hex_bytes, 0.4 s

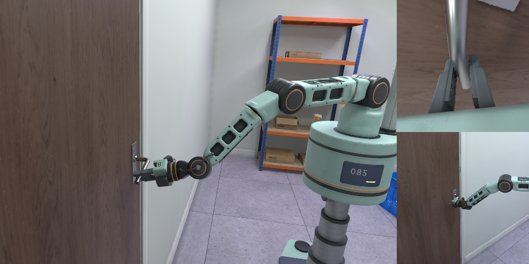R -198 429 876, -97 22 6, 23 88 41, 16. Camera 1416, 2 28 96, 100 -6 0

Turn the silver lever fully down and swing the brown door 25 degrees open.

82A94682F74D89344EFFF
